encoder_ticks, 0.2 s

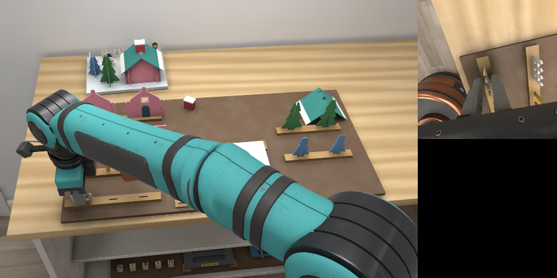R joints -62 15 94 0 71 134, 411 645 45, 0 0 -100, 95 31 0, 16. Camera -108 299 841, 67 10 -73, 18 -98 3
1348,2217,3113,2046,2860,3570,16

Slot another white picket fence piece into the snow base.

1348,2218,3118,2048,2853,3569,16
